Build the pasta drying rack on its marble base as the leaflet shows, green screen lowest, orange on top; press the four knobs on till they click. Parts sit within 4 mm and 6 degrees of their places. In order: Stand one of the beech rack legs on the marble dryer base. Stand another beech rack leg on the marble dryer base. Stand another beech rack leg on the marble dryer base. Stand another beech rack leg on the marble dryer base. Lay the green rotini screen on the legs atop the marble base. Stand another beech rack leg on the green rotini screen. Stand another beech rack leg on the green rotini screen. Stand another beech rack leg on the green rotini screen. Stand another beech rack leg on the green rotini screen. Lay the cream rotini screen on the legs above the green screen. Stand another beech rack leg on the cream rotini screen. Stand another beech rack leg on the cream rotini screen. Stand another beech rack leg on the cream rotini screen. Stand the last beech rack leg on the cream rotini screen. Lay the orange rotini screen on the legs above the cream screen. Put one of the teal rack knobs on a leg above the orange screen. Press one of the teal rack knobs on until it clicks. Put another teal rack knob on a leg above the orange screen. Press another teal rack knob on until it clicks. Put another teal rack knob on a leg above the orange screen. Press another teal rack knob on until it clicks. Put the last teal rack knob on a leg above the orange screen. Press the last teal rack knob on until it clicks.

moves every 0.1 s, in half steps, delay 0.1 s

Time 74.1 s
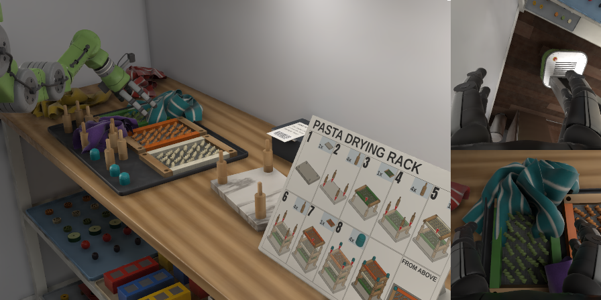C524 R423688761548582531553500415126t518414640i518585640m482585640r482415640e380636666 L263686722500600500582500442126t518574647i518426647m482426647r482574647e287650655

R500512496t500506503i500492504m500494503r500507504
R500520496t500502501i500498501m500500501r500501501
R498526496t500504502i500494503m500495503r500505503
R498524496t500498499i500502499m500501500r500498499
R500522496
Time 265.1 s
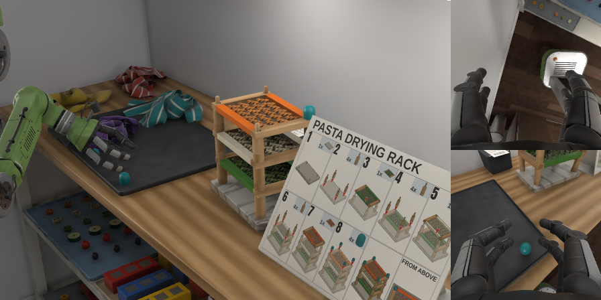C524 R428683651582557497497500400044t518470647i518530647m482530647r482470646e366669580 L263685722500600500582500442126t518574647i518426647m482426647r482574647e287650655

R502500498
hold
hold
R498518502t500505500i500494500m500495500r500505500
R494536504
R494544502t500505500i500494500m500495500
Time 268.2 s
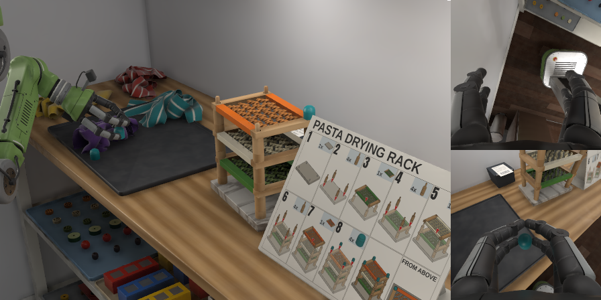C524 R428656652582558498497500400000t518492646i518505646m482517646r482479647e367663589 L263685722500600500582500442126t518574647i518426647m482426647r482574647e287650655

R532422498
R560434498
R582450499
R594466498
R600474498
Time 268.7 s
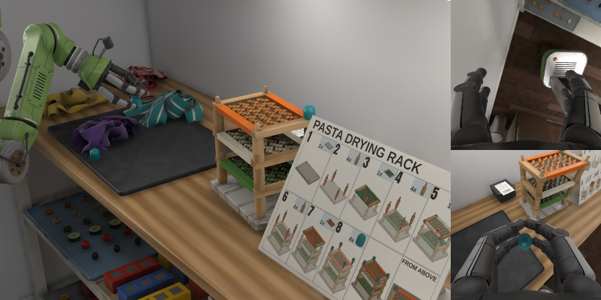C524 R448642652581558497496500400000t518492646i518505646m482517646r482479647e371659603 L263685722500600500582500442126t518574647i518426647m482426647r482574647e287650655

R604474499
R602474499
R602476497
R602476497
R602474497
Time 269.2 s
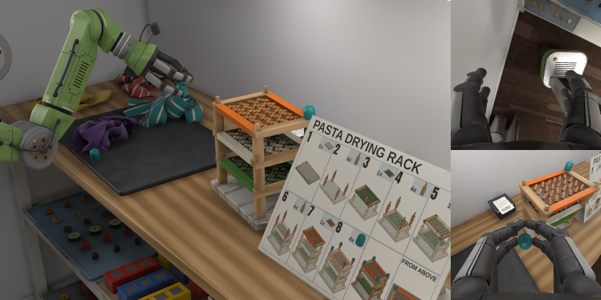C524 R477635652581558497496500400000t518492646i518505646m482517646r482479647e386655615 L263685722500600500582500442126t518574647i518426647m482426647r482574647e287650655

R602476497
R600476500
R600476500
R600474498
R598480498
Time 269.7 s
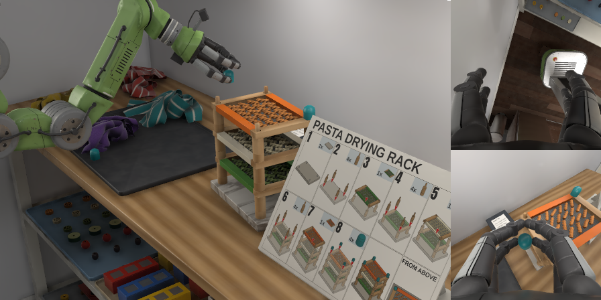C524 R502629651581558497496500400000t518492646i518505646m482517646r482479647e406646622 L263685722500600500582500442126t518574647i518426647m482426647r482574647e287650655

R594488500
R570504500
R538522500
R514524501
R502510500
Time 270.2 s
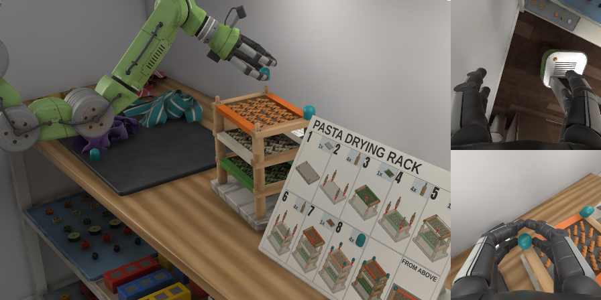C524 R518631651582558497497500400000t518492646i518505646m482517646r482479647e415643623 L263685722500600500582500442126t518574647i518426647m482426647r482574647e288650654

hold
R498500500
hold
hold
hold
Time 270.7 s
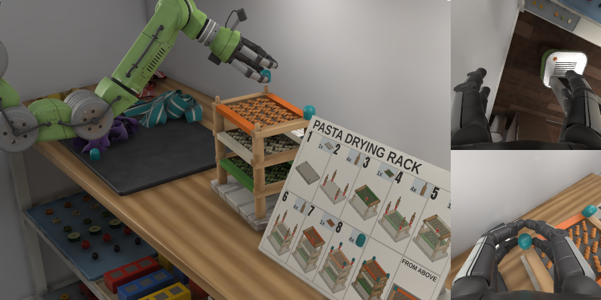C524 R518631652582557498497500400000t518492646i518505646m482517646r482479647e415643623 L263685722500600500582500442126t518574647i518426647m482426647r482574647e288650655

hold
hold
hold
hold
R496498498
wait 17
R496500496502500494500
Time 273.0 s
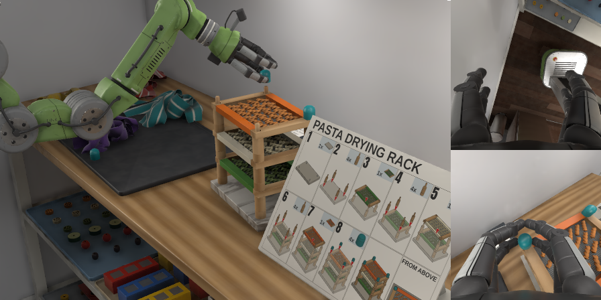C524 R518631652582557498497500400000t518492646i518505646m482517646r482479647e415643623 L263685722500600500582500442126t518574647i518426647m482426647r482574647e288650655

R493502492503500490500
R493506492504500494500
R498510496
R500514498
R498518500
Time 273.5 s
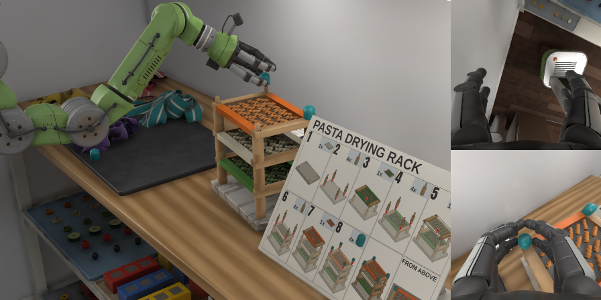C524 R518634651584554499497502400000t518492646i518505646m482517646r482479647e412647621 L263685722500600500582500442126t518574647i518426647m482426647r482574647e288650655

R498516498
R498514498
hold
hold
Rt500502499
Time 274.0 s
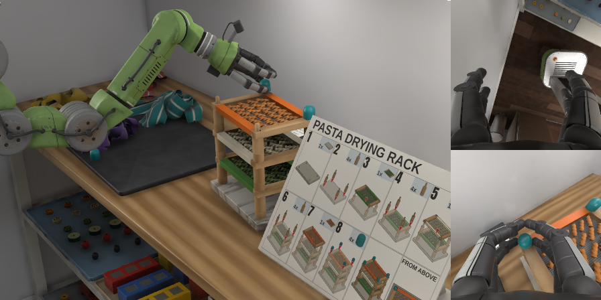C524 R518637651584554499497502400000t518492646i518505646m482517646r482479647e411649621 L263685722500600500582500442126t518574647i518426647m482426647r482574647e288650655

hold
hold
Rt500501499i500498499m500496499
R498500498500502500500t500496500i500504500m500500499r500502499
R498500500500504500500t500487501i500514501m500505501r500498500
R498494500t500483501i500520501m500509501r500495500
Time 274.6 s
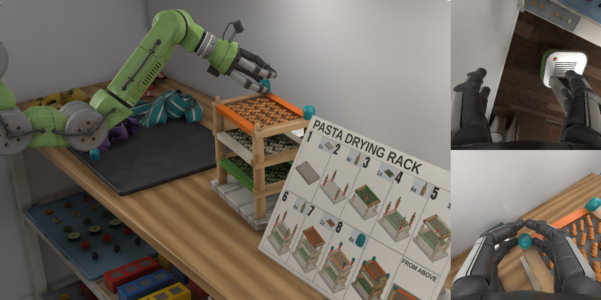C524 R518637651584554497495502400006t518487646i518510646m482519646r482479646e411649621 L263685722500600500582500442126t518574647i518426647m482426647r482574647e288650655

R498476498500502500500t500486500r500494500
R498460500i500510500m500505500r500496500
R499462518498500502500t500498500
R502472534498500506500
R502490534498498506500
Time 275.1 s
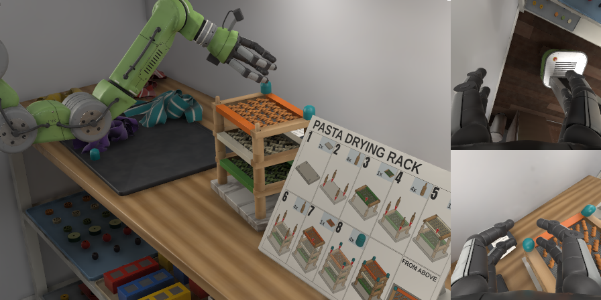C524 R518629656583556496495501400037t518474647i518526647m482526647r482474647e415642625 L263685722500600500582500442126t518574647i518426647m482426647r482574647e288650655

R502504526498498504500
R501512512
R502514502
R502514498500498500500
R502518498
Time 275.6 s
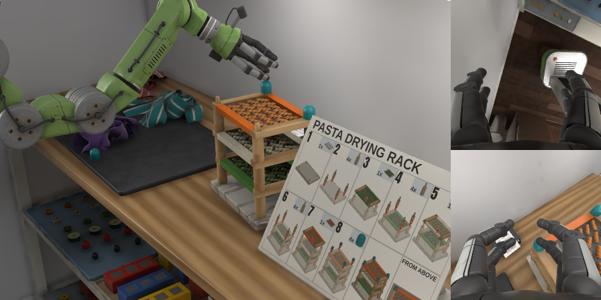C524 R519631658582557497496500400037t518474647i518526647m482525646r482474647e415642627 L263685722500600500582500442126t518574647i518426647m482426647r482574647e288650654

R504522500
R506526500m500502501
R506524500500498504500
R504524500m500504502
hold
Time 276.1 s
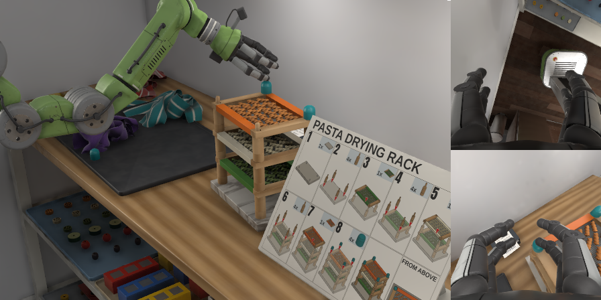C524 R519632658583556497497499400037t518474647i518526647m482524645r482474647e415642627 L263686722500600500582500442126t518574647i518426647m482426647r482574647e287650655

R504522500
R502514500m500505503
R498506498
R497494492502500500500m500505503
R495486484502500498500m500505502
R492496468502500494500m500503501
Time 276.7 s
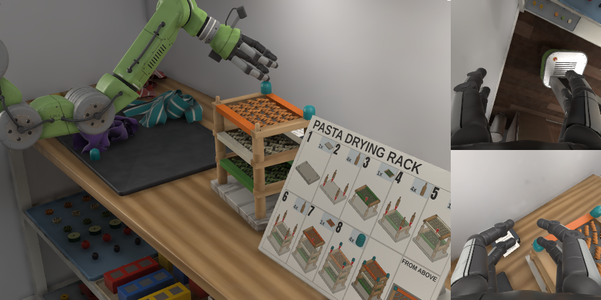C524 R518631657582557497497499400037t518474647i518526647m482529648r482474647e415642626 L263685722500600500582500442126t518574647i518426647m482426647r482574647e287650655

R491512458501500492500m500498499
R494524470m500497498
R497526490
R498518500
hold
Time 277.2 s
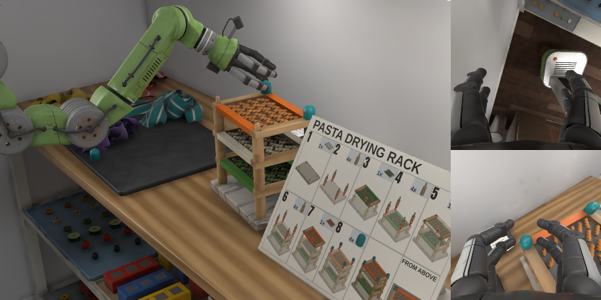C524 R517636652584554497497500400037t518474647i518526647m482527647r482474647e411648622 L263685722500600500582500442126t518574647i518426647m482426647r482574647e287650655

R498502500
R498500498
hold
hold
hold
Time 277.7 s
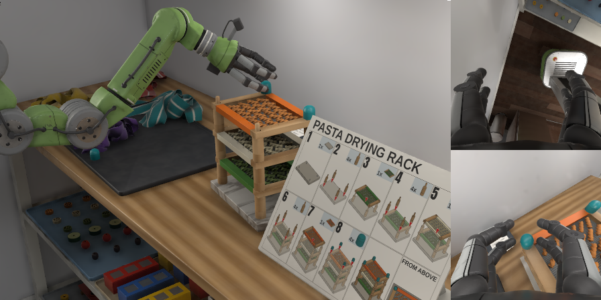C524 R517636652584554497497500400037t518474647i518526647m482527647r482474647e411648622 L263685722500600500582500442126t518574647i518426647m482426647r482574647e288650655

hold
R500504498t500505500i500494500m500495500r500505500
R498508498
R498506498t500505500m500495500r500505500
R498502498500502500500t500505500i500494500m500495500r500505500
R498500498500504500500t500505500i500494500m500495500r500505500
